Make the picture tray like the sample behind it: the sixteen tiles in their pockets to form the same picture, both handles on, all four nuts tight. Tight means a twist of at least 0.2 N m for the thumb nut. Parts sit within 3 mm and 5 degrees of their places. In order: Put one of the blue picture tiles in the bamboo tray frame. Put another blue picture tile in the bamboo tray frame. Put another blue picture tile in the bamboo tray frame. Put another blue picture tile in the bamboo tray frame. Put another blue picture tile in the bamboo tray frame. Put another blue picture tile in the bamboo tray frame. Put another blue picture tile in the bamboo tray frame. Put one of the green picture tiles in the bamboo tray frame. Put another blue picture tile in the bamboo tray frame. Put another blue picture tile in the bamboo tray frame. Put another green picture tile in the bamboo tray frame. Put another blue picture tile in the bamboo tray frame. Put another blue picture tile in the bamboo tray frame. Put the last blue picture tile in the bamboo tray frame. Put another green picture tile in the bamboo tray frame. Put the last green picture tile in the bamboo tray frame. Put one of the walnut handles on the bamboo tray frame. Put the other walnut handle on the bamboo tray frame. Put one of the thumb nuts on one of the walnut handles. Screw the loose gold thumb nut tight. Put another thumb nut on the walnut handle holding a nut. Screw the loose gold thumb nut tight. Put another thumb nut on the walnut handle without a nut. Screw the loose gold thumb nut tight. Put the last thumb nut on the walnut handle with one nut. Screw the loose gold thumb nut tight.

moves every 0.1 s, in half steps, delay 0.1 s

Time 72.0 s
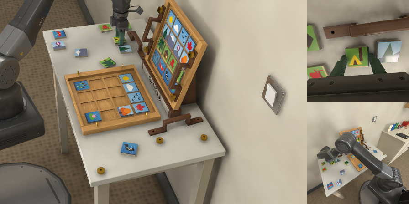C543 R483802677499600500531500405053e431690623

R489456462
R482454432
R479464408
R480480398498498499500
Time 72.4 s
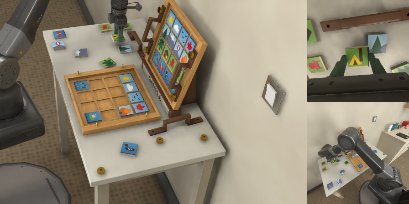C543 R481793669500600500531500405053e429680616

R482492394
R485500391
R490504391499500497500
R494504391
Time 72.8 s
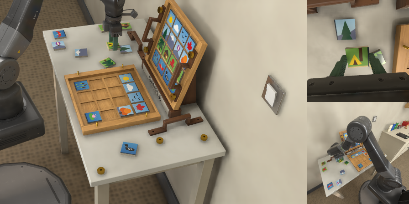C543 R478790646500600500531500405053e426668603

R498502393498498499500
R502502393498498499500
R505504392
R505504392498500499500
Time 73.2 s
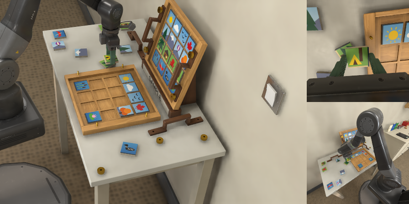C543 R477790622502600499532499405053e426661591

R507502392498498499500
R508502393499498497500
R511504392
R511504392496500498500
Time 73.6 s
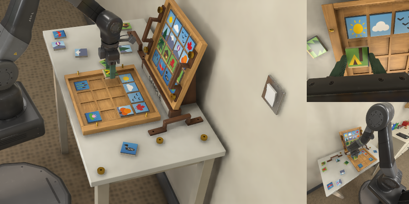C543 R479790597503600499533499406053e428656580

R508504393496500498500
R508502393499498497500
R509504392
R508506395
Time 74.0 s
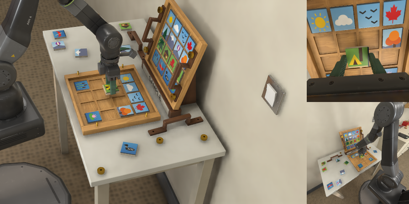C543 R481790574504600499534498406053e430654568

R505512405496500498500
R502518417
R502526450
R500528480
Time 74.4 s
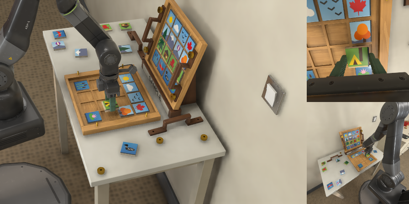C543 R482792552505600498534497406053e434654558

R500520496498498499500
hold
R499504502
hold
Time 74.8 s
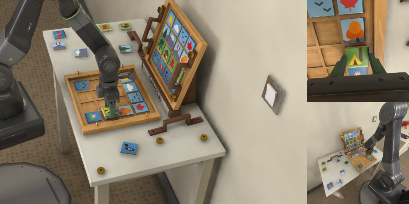C543 R483796550505600497535496406053e437656558

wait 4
R499504502
hold
R500504500
hold
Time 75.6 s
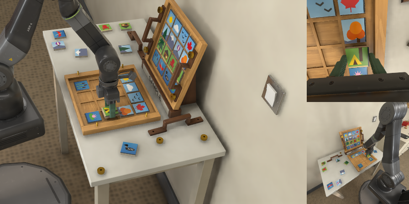C543 R483796550505600497535496406053e437656558

hold
R500514500
R500524500
R497520501
R495508502
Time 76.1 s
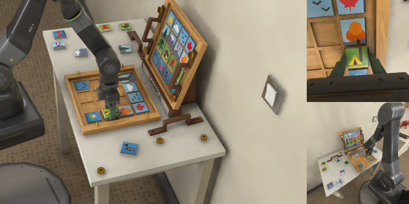C543 R483799550505600497535496406053e440657559

R492506503502502501500
R494506504
R497506501501500503500
R498506499502500505500
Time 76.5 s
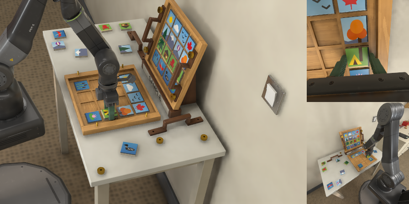C543 R482799550505600498534496406053e440658559

R500508500504500506500
R500508500502500505515
R501506498501500503508
hold
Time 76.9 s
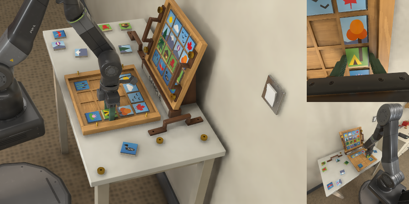C543 R482800550500600499534499406053e442659559

hold
hold
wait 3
R500486500
R502468496500500500505
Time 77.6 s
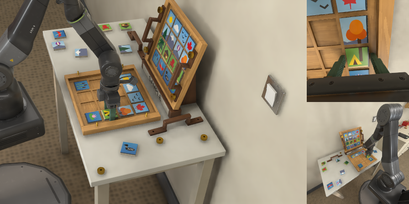C543 R482800550500600500535500406061e442659558

R507468481500504500500
R517476459500510500500
R530488437500518500500
R539498423500526500500
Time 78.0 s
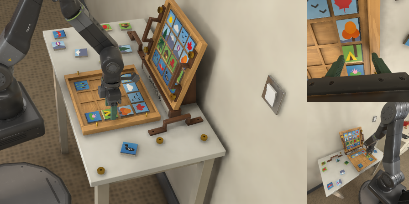C543 R484793546500600500531500405066e437655554

R542504416500528500500
R540504415500528500500
R540506415500528500500
R539508417498528499500
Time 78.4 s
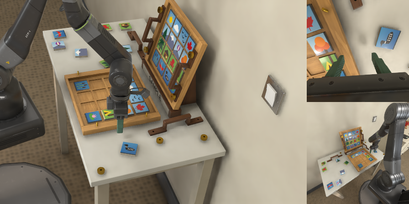C543 R493792528500600501511501401066e443658545

R534510428498528499500
R526514441500524500500
R514522467500516500500
R505524489498510499500
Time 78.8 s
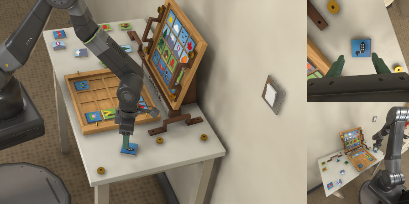C543 R501794511500600501490501400066e449663536

R500516500
hold
hold
hold
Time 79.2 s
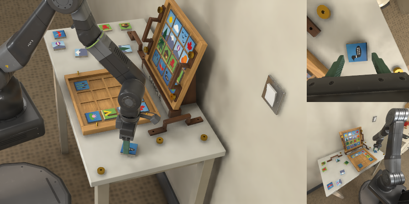C543 R502797510500600500486500401066e451665535

R504512502
R506522501
R504524500
R500520500
R500516500
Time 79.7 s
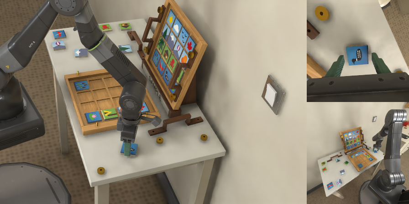C543 R503800510500600500486500401066e454667534

R497514501
hold
hold
R500502500500500500477
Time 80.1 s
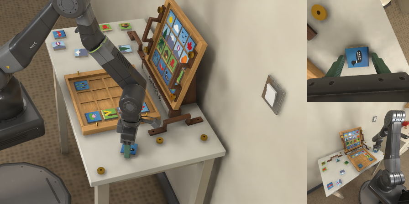C543 R503802510500600500486500401066e455668534

R500504500
hold
hold
hold
hold
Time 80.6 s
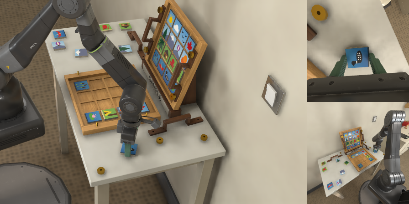C543 R503802510500600500486500401053e455668534

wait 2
R497486501
R495470506
R479458530500508500500
R463456555500518500500
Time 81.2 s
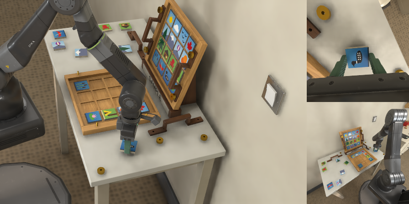C543 R502797511500600500485500401053e452666535

R455466576499532497500
R452484588499544497500
R451496594501550498500
R451502594501550498500
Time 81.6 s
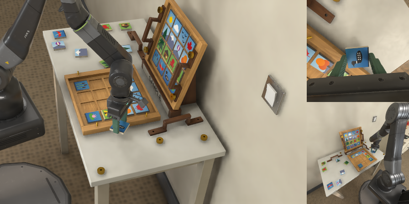C543 R492791529502600499459500409053e441657544

R444502591501550498500
R437504585502552496500
R428506577502552496500
R422506567502550496500
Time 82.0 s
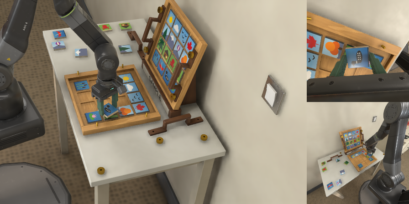C543 R479791548504600498427501432053e432653555

R423512554504548497500
R432520541504544497500
R458526522501530498500
R483528508500516500500
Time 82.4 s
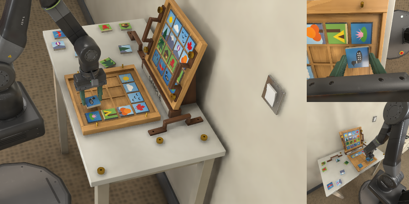C543 R463793559505600498408504460053e424650562

R496520500502508501500
hold
hold
R500504500
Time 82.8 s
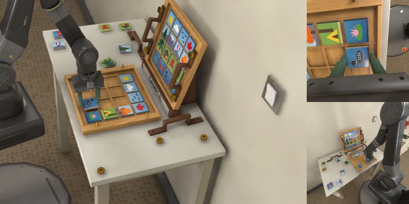C543 R462796559505600498406504465053e427652564

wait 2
R500514500
R497524501
R497520501
R496510503
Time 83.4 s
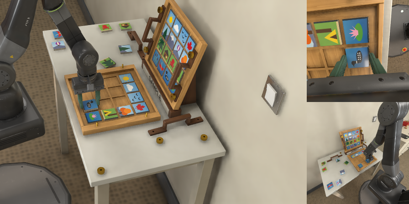C543 R462799559505600498406504465053e429653565

R495504502
R495504502
R496506503501500503500
R497508501502500505500
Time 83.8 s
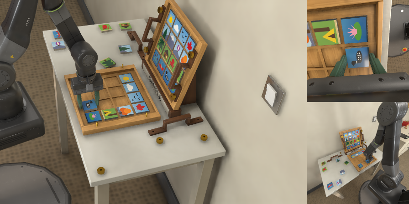C543 R462799560505600498406504465053e430653566

R499508502504500506500
R500508500504500506514
R500508500501500503508
hold
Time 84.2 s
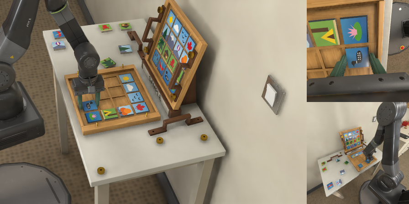C543 R462800560501600500406501465053e432654565

hold
hold
hold
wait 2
R498488504
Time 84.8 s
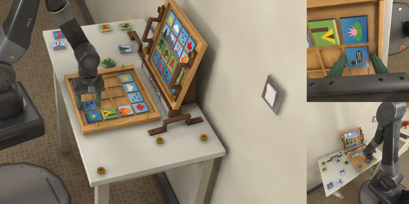C543 R462800560501600500406501465061e432654565

R494472513500500500505
R482468542
R470476572
R464486589
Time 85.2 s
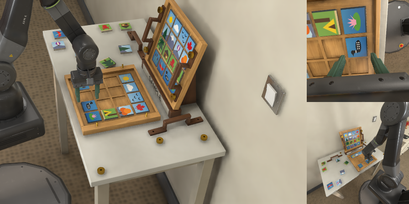C543 R459794566501600499406501465061e424651565

R461496597
R459502600
R461504601502498501500
R461504601
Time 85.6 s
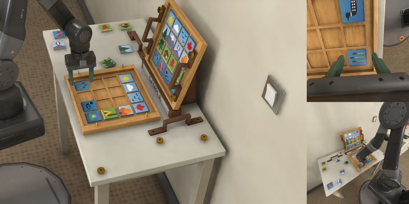C543 R450792588501600499406501465066e415650574

R459504600
R459504600
R459504600
R460506598
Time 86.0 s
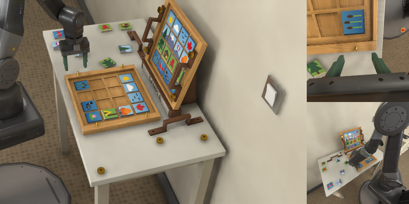C543 R442792610501600499407501464066e408651584

R460506598
R459504600501498503500
R461504601
R461506601
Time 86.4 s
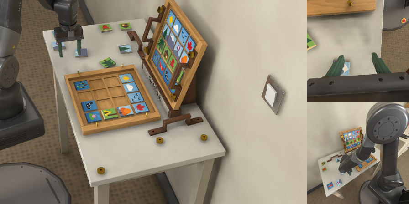C543 R433792632501600499407500463066e402654594

R461506601
R460504598
R460504598
R460504598502498501500
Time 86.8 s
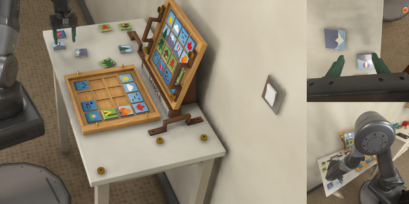C543 R424792654500600499407500463066e397660604

R463506597
R465510588
R469514574
R481520544
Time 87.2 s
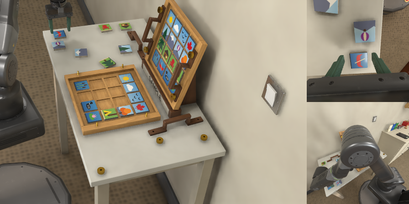C543 R415793675500600499407500463066e393667615

R493526519
R498518504
R501508498
hold
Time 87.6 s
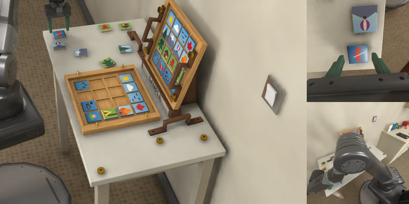C543 R414797680500600499407500463066e392671620

R501504498
hold
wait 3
R502502496
hold
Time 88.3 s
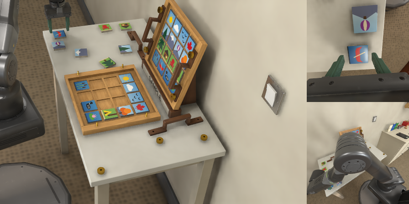C543 R414797679500600500407500463066e392671620

hold
hold
R498518499502502501500
R497532501502504501500
R499530502500504500500
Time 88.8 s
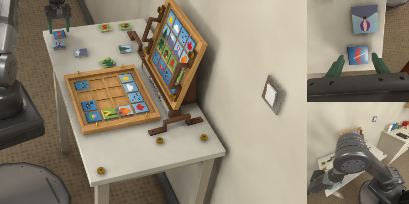C543 R414799679500600500407500464066e392672620

R500518500
hold
hold
R500504500500500500477
hold
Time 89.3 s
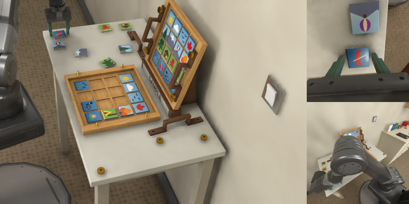C543 R414802680500600500406500465066e392674623

hold
hold
hold
hold
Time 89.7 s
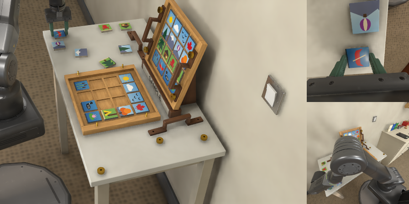C543 R414802680500600500406500465053e392674623

hold
R499502497
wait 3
R501488498
R503468495500498500500
R508450477500486500500
R516440457500472500500
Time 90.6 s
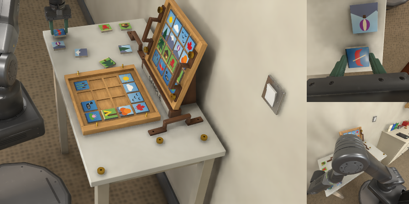C543 R414798679500600500407500464053e392672621

R527448433500452500500
R533464416501434498500
R536482409503426499500
R537496407500424500500
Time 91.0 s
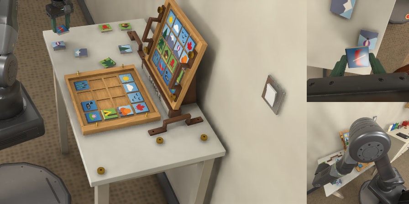C543 R419787666500600501425501434053e394661607

R538504405498422499500
R538504405499422497500
R538502405501422498500
R538502405501422498500
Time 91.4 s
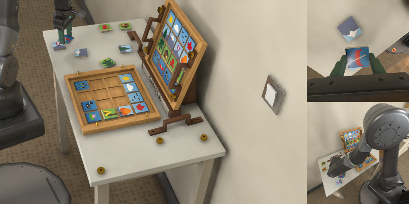C543 R428786645500600502475502403053e398655596

R538504405499422497500
R536504404499422497500
R538502405500422496500
R540502406500422496500
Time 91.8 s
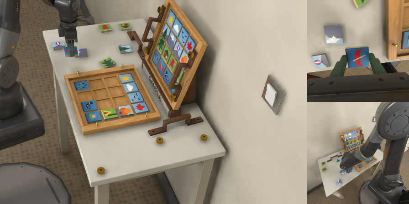C543 R436786624500600503534502406053e402650585

R538504405499422497500
R538504405499422497500
R538504405498422495500
R539504408498422495500
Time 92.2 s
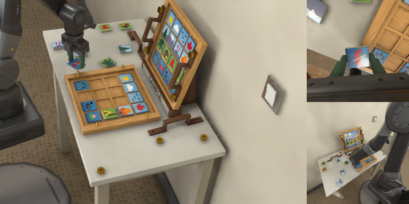C543 R445786603500600504581502442053e406648575

R539510408500422496500
R536518409500424496500
R531532424498428495500
R524542445498434495500
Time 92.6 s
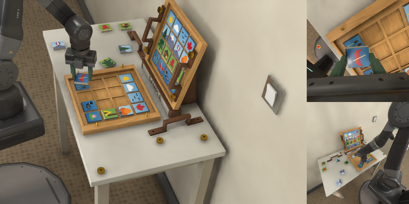C543 R453787582501600505600499498053e411647567

R515542469497452496500
R505534489499474497500
R500522500
R500510500500498500500
